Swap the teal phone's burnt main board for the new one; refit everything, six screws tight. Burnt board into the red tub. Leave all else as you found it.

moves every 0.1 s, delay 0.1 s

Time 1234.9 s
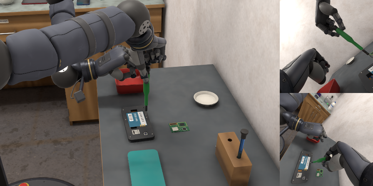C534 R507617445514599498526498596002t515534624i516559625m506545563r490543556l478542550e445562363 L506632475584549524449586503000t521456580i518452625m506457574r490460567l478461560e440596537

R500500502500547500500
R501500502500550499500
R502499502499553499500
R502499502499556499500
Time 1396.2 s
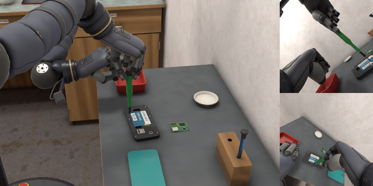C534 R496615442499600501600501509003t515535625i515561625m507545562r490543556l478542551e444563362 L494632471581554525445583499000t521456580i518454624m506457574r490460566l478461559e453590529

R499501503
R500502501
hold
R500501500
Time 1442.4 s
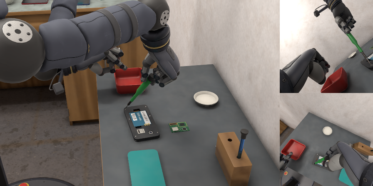C534 R509621446452585524588545515002t515535624i515561625m507545562r490543556l478542551e455562371 L491632482581554525445583499000t521456580i518454624m506457574r490460566l478461559e446593542

hold
hold
R500500500
hold
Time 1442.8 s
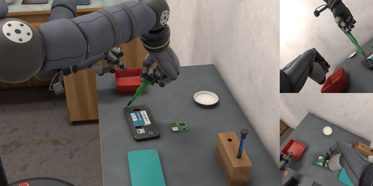C534 R509621446453585524588545515002t515535624i515561625m507545562r490543556l478542551e455562371 L491632482581554525445583499000t521456580i518454624m506457574r490460566l478461559e446593542

hold
R501500500
hold
hold
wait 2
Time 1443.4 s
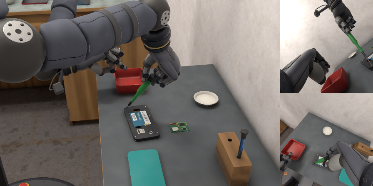C534 R509621446452585524588545515002t515535624i515561625m507545562r490543556l478542551e456562371 L491632482581554525445583499000t521456580i518454624m506457574r490460566l478461559e446593542

hold
hold
hold
hold
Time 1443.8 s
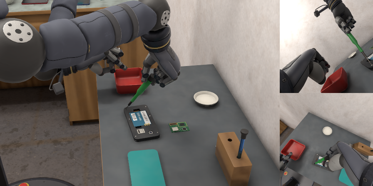C534 R509621446452585524588545515002t515535624i515561625m507545562r490543556l478542551e456562371 L491632482581554525445583499000t521456580i518454624m506457574r490460566l478461559e446593542

hold
hold
R499500501
hold
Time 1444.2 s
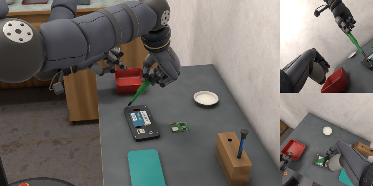C534 R509621446453585524588545515002t515535624i515561625m507545562r490543556l478542551e456562371 L491632482581554525445583499000t521456580i518454624m506457574r490460566l478461559e446593542

R499500502
R499500503t502510497
R499500504
R499500504
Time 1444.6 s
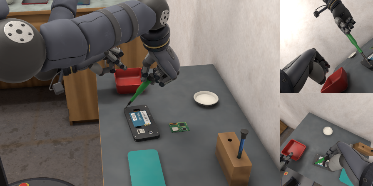C534 R509621447453585524588545515003t515535624i515561625m507545562r490543556l478542551e456562372 L491632482581554525445583499000t521456580i518454624m506457574r490460566l478461559e446593542

R499498503
R500496502
hold
hold
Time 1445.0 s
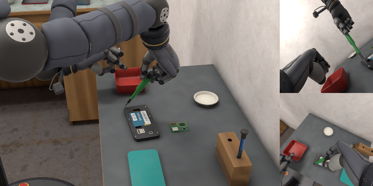C534 R509620448453585524588545515003t516535624i515561625m507545562r490543556l478542551e456562372 L491632482581554525445583499000t521456580i518454624m506457574r490460566l478461559e446593542

hold
R501499499
R502499497
R502500496
R502501496
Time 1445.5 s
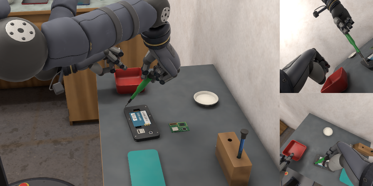C534 R509620448452585524588545515003t516535624i515561625m507545562r490543556l478542551e456562372 L491632482581554525445583499000t521456580i518454624m506457574r490460566l478461559e446593542

R501502498
hold
hold
R500500500
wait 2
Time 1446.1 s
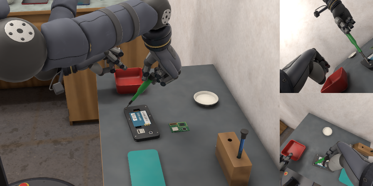C534 R510621447452585524588545515003t516535624i515561625m507545562r490543556l478542551e456562372 L491632482581554525445583499000t521456580i518454624m506457574r490460566l478461559e446593542

hold
hold
R500501500
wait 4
R499500499
hold
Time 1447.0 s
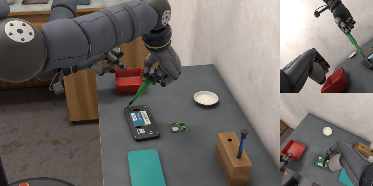C534 R509621447452585524588545515003t516535624i515561625m507545562r490543556l478542551e456562372 L491632482581554525445583499000t521456580i518454624m506457574r490460566l478461559e446593542

hold
hold
R500500501
R500500502
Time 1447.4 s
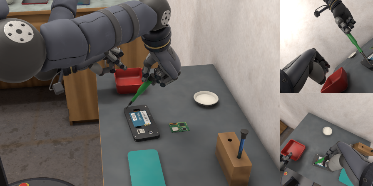C534 R509621447453585524588545515003t516535624i515561625m507545562r490543556l478542551e456562372 L491632482581554525445583499000t521456580i518454624m506457574r490460566l478461559e446593542

R499500503
R499500503
R499500503e503497500
R500500503
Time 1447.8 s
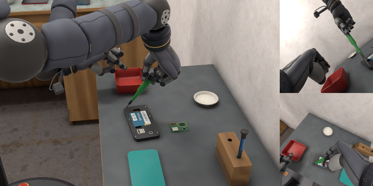C534 R509621448452585524588545515003t516535624i515561625m507545562r490543556l478542551e456562372 L491632482581554525445583499000t521456580i518454624m506457574r490460566l478461559e446593542

hold
hold
hold
hold
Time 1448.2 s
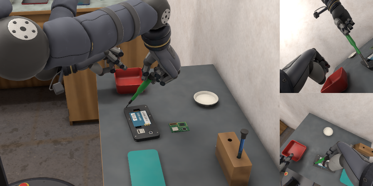C534 R509621448452585524588545515003t516535624i515561625m507545562r490543556l478542551e457561372 L491632482581554525445583499000t521456580i518454624m506457574r490460566l478461559e446593542

hold
hold
hold
hold
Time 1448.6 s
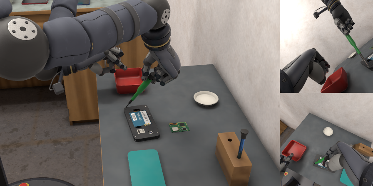C534 R509621448452585524588545515003t516535624i515561625m507545562r490543556l478542551e457562372 L491632482581554525445583499000t521456580i518454624m506457574r490460566l478461559e446593542

hold
hold
hold
hold
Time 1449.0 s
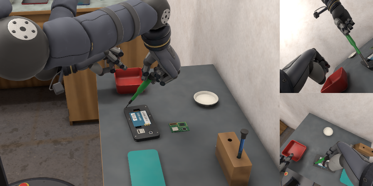C534 R509621448452585524588545515003t516535624i515561625m507545562r490543556l478542551e457562372 L491632482581554525445583499000t521456580i518454624m506457574r490460566l478461559e446593542

hold
hold
hold
hold
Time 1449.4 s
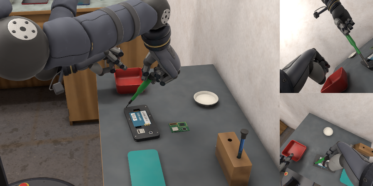C534 R509621448452585524588545515003t516535624i515561625m507545562r490543556l478542551e457562372 L491632482581554525445583499000t521456580i518454624m506457574r490460566l478461559e446593542

hold
hold
hold
Rt500510497i502488496
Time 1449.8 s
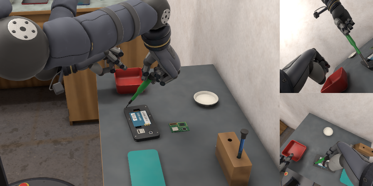C534 R509621448452585524588545515003t516535624i515561625m507545562r490543556l478542551e457562372 L491632482581554525445583499000t521456580i518454624m506457574r490460566l478461559e446593542

hold
hold
hold
hold
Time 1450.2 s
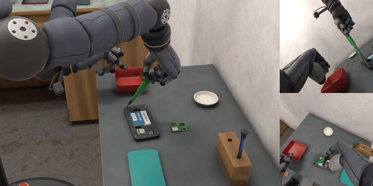C534 R509621448452585524588545515003t515535624i516560625m507545562r490543556l478542551e457562372 L491632482581554525445583499000t521456580i518454624m506457574r490460566l478461559e446593542

hold
hold
hold
R500499499
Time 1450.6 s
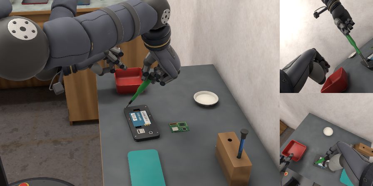C534 R509621448452585524588545515003t515535624i516560625m507545562r490543556l478542551e457562372 L491632482581554525445583499000t521456580i518454624m506457574r490460566l478461559e446593542

R500498499
R501498499
R501498498
R501499497
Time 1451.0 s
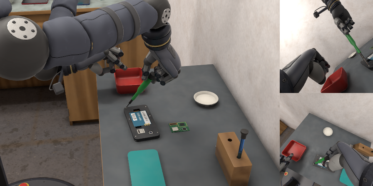C534 R510621448453585524588545515003t515535624i516560625m507545562r490543556l478542551e457561372 L491632482581554525445583499000t521456580i518454624m506457574r490460566l478461559e446593542

R501499497
hold
hold
R500500500
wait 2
R495497501499500496500
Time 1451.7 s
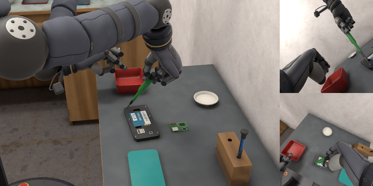C534 R510620447453585524588545515003t515535624i516560625m507545562r490543556l478542551e457561372 L491632482581554525445583499000t521456580i518454624m506457574r490460566l478461559e446593542

R489493502497501491500
R486492503497501489500
R486492503497501489500
R486494503497501490500
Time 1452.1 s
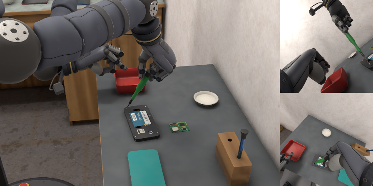C534 R507618448462590522592536513003t515535624i516560625m507545562r490543556l478542551e454561369 L491632482581554525445583499000t521456580i518454624m506457574r490460566l478461559e446593542

R487495504497501490500
R487495504497501490500
R486495504497500489500
R485497503496500489500
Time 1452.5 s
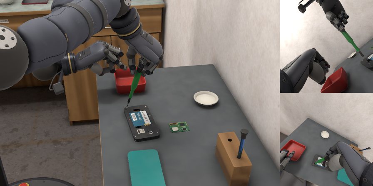C534 R502616449477596518597522510003t515535624i516560625m507545562r490543556l478542551e450562366 L491632482581554525445583499000t521456580i518454624m506457574r490460566l478461559e446593542

R486498503496501490500
R486498504497501490500t502510498i502489497
R486498505497501489500
R486500504497501489500
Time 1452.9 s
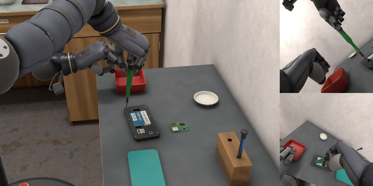C534 R496615450492599513599507508003t515535624i516560625m507545562r490543556l478542551e446565366 L491632482581554525445583499000t521456580i518454624m506457574r490460566l478461559e446593542

R486500504497501490500
R485501504497500490500
R486501504497500490500e494508504
R491501502498501494500
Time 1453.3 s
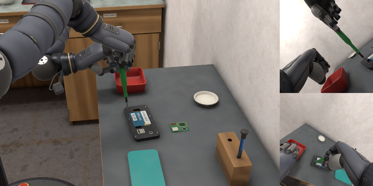C534 R491615452508599508599491507003t516535625i516560626m507545562r490543556l478542551e442570367 L491632482581554525445583499000t521456580i518454624m506457574r490460566l478461559e446593542

hold
hold
hold
hold
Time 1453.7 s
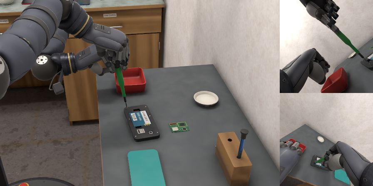C534 R489615452513599506599486507003t516535625i516560626m507545562r490543556l478542551e441571368 L491632482581554525445583499000t521456580i518454624m506457574r490460566l478461559e446593542

R499500499
R499501498
R499502499
hold
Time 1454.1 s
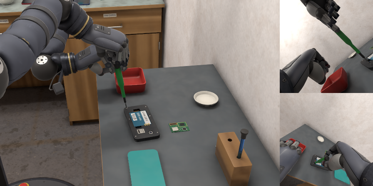C534 R489615452513599506599486507003t516535625i516560626m507545562r490543556l478542551e441571367 L491632482581554525445583499000t521456580i518454624m506457574r490460566l478461559e446593542

R499501500
hold
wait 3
R500501500
hold
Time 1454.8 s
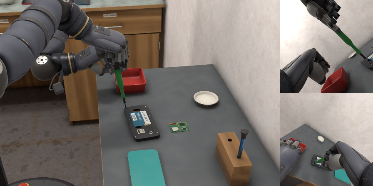C534 R488616452513599506599486507003t516535625i516560626m507545562r490543556l478542551e441571367 L491632482581554525445583499000t521456580i518454624m506457574r490460566l478461559e446593542

R500501500
hold
hold
hold
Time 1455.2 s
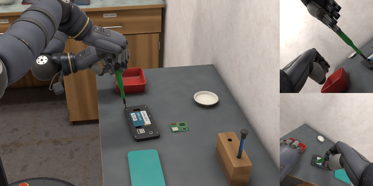C534 R488616452513599506599486507003t516535625i516560626m507545562r490543556l478542551e441571367 L491632482581554525445583499000t521456580i518454624m506457574r490460566l478461559e446593542

R499500500
hold
R499500500
R499500500
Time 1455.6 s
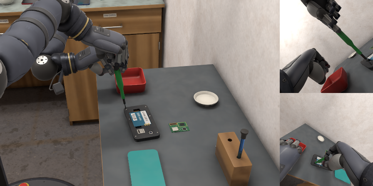C534 R488616452513599506599486507003t516535625i516560626m507545562r490543556l478542551e440571367 L491632482581554525445583499000t521456580i518454624m506457574r490460566l478461559e446593542

hold
hold
hold
hold
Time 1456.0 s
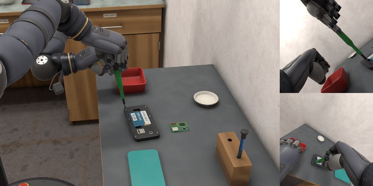C534 R488616452513599506599486507003t516535625i516560626m507545562r490543556l478542551e440571367 L491632482581554525445583499000t521456580i518454624m506457574r490460566l478461559e446593542

R500499500
hold
Rt501511496
hold
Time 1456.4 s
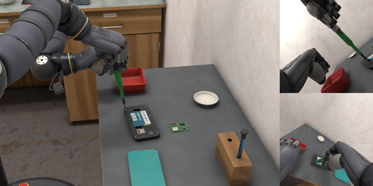C534 R488616452513599506599486507003t516535625i516560626m507545562r490543556l478542551e440571367 L491632482581554525445583499000t521456580i518454624m506457574r490460566l478461559e446593542

hold
hold
hold
hold
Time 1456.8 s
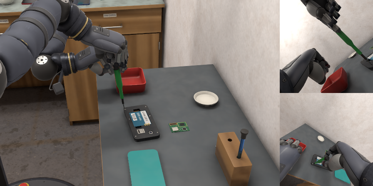C534 R488616452513599506599486507003t516535624i516560626m507545562r490543556l478542551e440571367 L491632482581554525445583499000t521456580i518454624m506457574r490460566l478461559e446593542

hold
hold
hold
hold
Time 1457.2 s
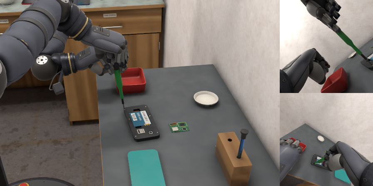C534 R488616452513599506599486507003t516535624i516560626m507545562r490543556l478542551e440571367 L491632482581554525445583499000t521456580i518454624m506457574r490460566l478461559e446593542

hold
hold
hold
hold
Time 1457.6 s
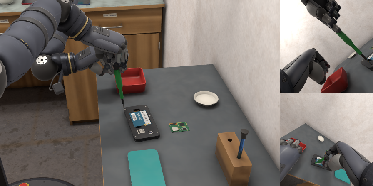C534 R488616452513599506599486507003t516535624i516560626m507545562r490543556l478542551e440571367 L491632482581554525445583499000t521456580i518454624m506457574r490460566l478461559e446593542

hold
hold
hold
hold
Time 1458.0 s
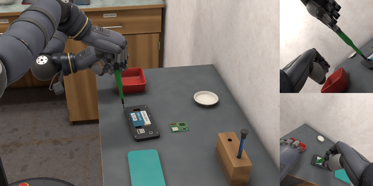C534 R488616452513599506599486507003t516535624i516560626m507545562r490543556l478542551e440571367 L491632482581554525445583499000t521456580i518454624m506457574r490460566l478461559e446593542

hold
R499500500
hold
hold
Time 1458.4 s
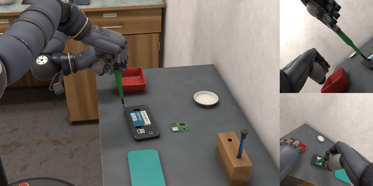C534 R488616452513599506599486507003t516535624i516560626m507545562r490543556l478542551e440571367 L491632482581554525445583499000t521456580i518454624m506457574r490460566l478461559e446593542

hold
R499500500
hold
hold
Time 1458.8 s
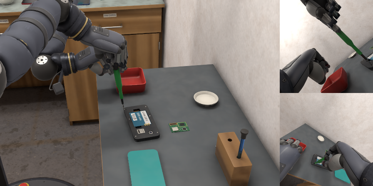C534 R488616452513599506599486507003t516535624i516560626m507545562r490543556l478542551e440571367 L491632482581554525445583499000t521456580i518454624m506457574r490460566l478461559e446593542

hold
hold
hold
hold
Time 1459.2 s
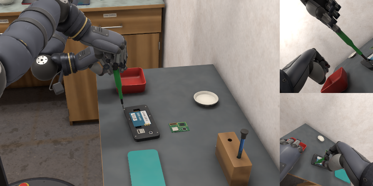C534 R487616452513599506599486507003t516535624i516560626m507545562r490543556l478542551e440571367 L491632482581554525445583499000t521456580i518454624m506457574r490460566l478461559e446593542

hold
hold
hold
hold
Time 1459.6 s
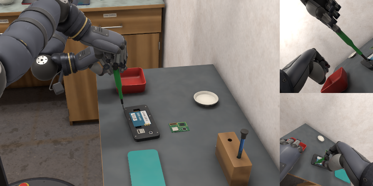C534 R487616452513599506599486507003t516535624i516560626m507545562r490543556l478542551e440571367 L491632482581554525445583499000t521456580i518454624m506457574r490460566l478461559e446593542

hold
R500498500
R500497500
R500496500
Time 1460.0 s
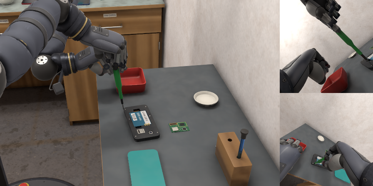C534 R488616452513599506599486507003t516535624i516560626m507545562r490543556l478542551e440571367 L491632482581554525445583499000t521456580i518454624m506457574r490460566l478461559e446593542

R500496500
R500497500
hold
hold
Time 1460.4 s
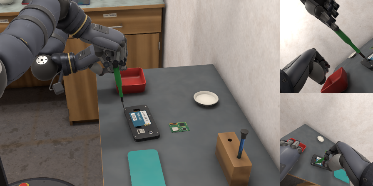C534 R488615452513599506599486507003t516535624i516560626m507545562r490543556l478542551e440571367 L491632482581554525445583499000t521456580i518454624m506457574r490460566l478461559e446593542

R506499497502499504500
R512498494504499508500
R516499493504499510500
R515500494505499510500
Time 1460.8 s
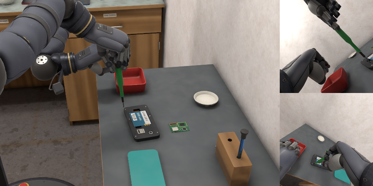C534 R490614450506599510600493507003t516535624i516560626m507545562r490543556l478542551e442567365 L491632482581554525445583499000t521456580i518454624m506457574r490460566l478461559e446593542

R515500494505499510500t502510497
R515500493505499511500
R515501494505498511500
R514502494505499510500
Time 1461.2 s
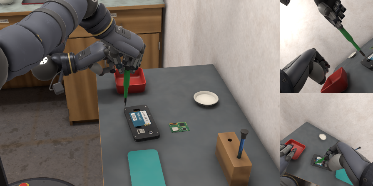C534 R496614448492598516599507509003t516535625i516560626m507545562r490543556l478542551e444563362 L491632482581554525445583499000t521456580i518454624m506457574r490460566l478461559e446593542

R515503493505499510500e507489497
R515504493505499510500e508489499
R514505494505499510500
R513506495505499510500
